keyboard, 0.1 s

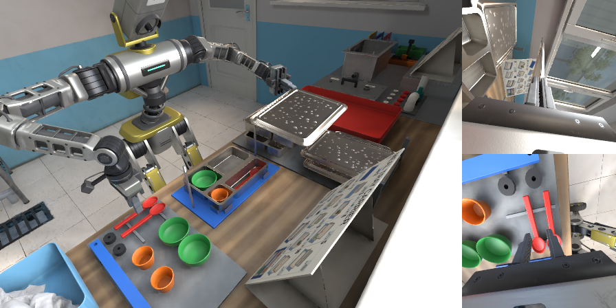R -330 563 502, 0 100 0, -74 0 67, 30. L 213 408 925, 47 5 -88, 3 -100 -5, 4. Base. Camera 1448, -4 61 79, 100 7 0

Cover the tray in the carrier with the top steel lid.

L> x4 B -28 0 0.0
